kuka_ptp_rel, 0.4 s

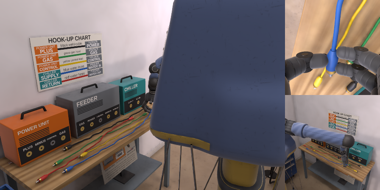R joints 48 90 -85 111 -49 -30 99, 474 -723 54, 16 -25 -95, 98 13 13, 11, tips 0 -18 158, 15 15 160, -15 16 160. Torso joints 871. Base. Camera -77 784 719, 36 -88 -31, -93 -38 -1

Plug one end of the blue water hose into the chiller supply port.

PTP_REL {A1 0.25, A2 -0.25, A3 1.25, A4 -1.63, A5 1.77, A6 0.97, A7 -17.45}
GRIP(0.0)
